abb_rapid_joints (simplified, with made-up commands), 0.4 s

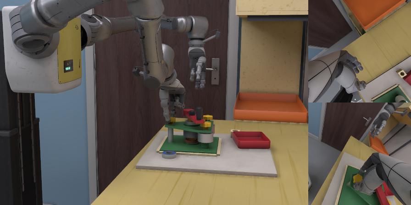R joints 107 48 -131 125 -1 -12 97, 474 -9 109, 1 2 -100, 27 96 2, 13, tips 15 28 134, 16 69 135, 7 47 70, -11 45 62. L joints 64 83 -59 125 99 -80 146, 544 290 189, 0 -71 -70, 0 -70 71, 34, tips 15 -26 134, 26 -76 136, 7 -75 135, -11 -43 72. Torso joints 744. Base. Camera 675 -1395 411, -18 97 -18, 98 18 0
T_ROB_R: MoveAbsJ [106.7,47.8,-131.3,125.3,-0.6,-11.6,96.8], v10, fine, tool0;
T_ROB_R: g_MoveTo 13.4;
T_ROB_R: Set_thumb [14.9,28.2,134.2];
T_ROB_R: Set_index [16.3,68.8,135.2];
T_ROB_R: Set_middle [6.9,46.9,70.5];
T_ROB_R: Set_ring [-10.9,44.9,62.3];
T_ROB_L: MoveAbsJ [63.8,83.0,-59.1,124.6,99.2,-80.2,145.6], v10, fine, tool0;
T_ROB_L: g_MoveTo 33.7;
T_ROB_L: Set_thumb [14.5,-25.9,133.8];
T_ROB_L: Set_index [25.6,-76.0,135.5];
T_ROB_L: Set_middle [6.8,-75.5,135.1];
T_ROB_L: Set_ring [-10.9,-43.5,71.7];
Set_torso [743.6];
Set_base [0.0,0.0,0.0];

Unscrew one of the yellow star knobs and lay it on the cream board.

T_ROB_R: MoveAbsJ [103.9,41.6,-125.9,102.4,-14.2,37.2,72.1], v300, fine, tool0;
T_ROB_R: g_MoveTo 0.6;
T_ROB_R: Set_thumb [18.9,65.4,119.1];
T_ROB_R: Set_index [23.4,34.3,118.4];
T_ROB_R: Set_middle [6.9,48.2,67.4];
T_ROB_R: Set_ring [-10.9,45.9,60.3];
T_ROB_L: g_MoveTo 34.0;
T_ROB_L: Set_thumb [14.9,-26.0,133.6];
T_ROB_L: Set_index [25.6,-75.5,136.2];
T_ROB_L: Set_middle [6.6,-75.8,134.9];
T_ROB_L: Set_ring [-11.6,-43.5,71.3];
Set_base [0.2,0.1,0.0];
